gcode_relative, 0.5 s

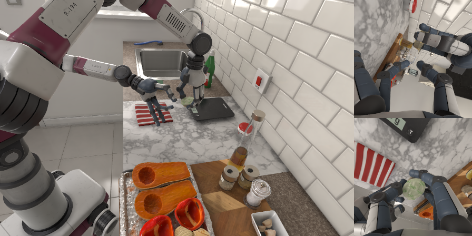R 550 -368 1058, -7 -2 -100, -6 -100 3, 26, tips 0 -21 143, 23 2 143, 0 22 145, -23 14 147. L 493 -320 1063, 6 -98 -17, 27 -15 95, 14, tips 0 17 145, 23 -103 129, 0 -15 146, -23 -103 129. Camera -30 -637 1490, 68 37 -63, 54 -84 9

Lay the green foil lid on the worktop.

T1 G91 G1 X0.0 Y0.1 Z0.0 A0.0 B0.0 C0.0 S10.0
T1 M100 (index) 0.0 3.2 1.2
T1 M100 (middle) 0.0 -1.1 -1.0
T1 M100 (ring) 0.0 -0.4 -1.1
T2 G91 G1 X12.2 Y-23.9 Z0.7 A-0.6 B0.4 C-1.8 S15.0
